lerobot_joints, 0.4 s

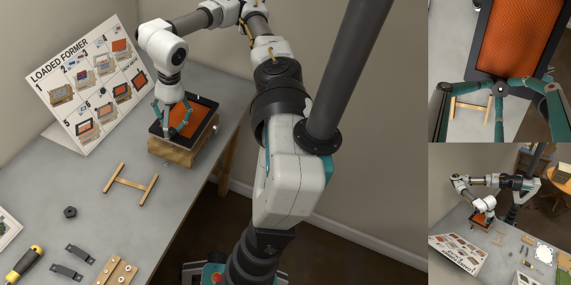R joints 72 83 -68 135 -90 94 84, 302 -283 132, -1 1 -100, -85 53 1, 30, tips 0 -19 199, 20 11 199, -20 10 199. Torso joints 350. Base. Camera 186 442 930, -2 -66 -75, -99 -7 9
{"j1.pos": 72.2, "j2.pos": 82.7, "j3.pos": -67.7, "j4.pos": 134.9, "j5.pos": -89.8, "j6.pos": 93.6, "j7.pos": 83.7, "grip.pos": 17, "thumb_x.pos": 0.0, "thumb_y.pos": -19.5, "thumb_z.pos": 198.7, "index_x.pos": 19.5, "index_y.pos": 11.4, "index_z.pos": 199.0, "middle_x.pos": -19.6, "middle_y.pos": 9.9, "middle_z.pos": 199.5, "t1.pos": 350.1, "forward.pos": 0.0, "left.pos": 0.0, "turn_left.pos": 0.0}

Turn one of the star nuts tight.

{"j1.pos": 70.2, "j2.pos": 83.7, "j3.pos": -65.7, "j4.pos": 135.3, "j5.pos": -89.6, "j6.pos": 93.0, "j7.pos": 146.0, "grip.pos": 9, "thumb_x.pos": 0.0, "thumb_y.pos": -8.1, "thumb_z.pos": 194.9, "index_x.pos": 7.2, "index_y.pos": 1.2, "index_z.pos": 193.9, "middle_x.pos": -3.1, "middle_y.pos": 1.4, "middle_z.pos": 194.1, "t1.pos": 350.1, "forward.pos": 0.0, "left.pos": 0.0, "turn_left.pos": 0.0}
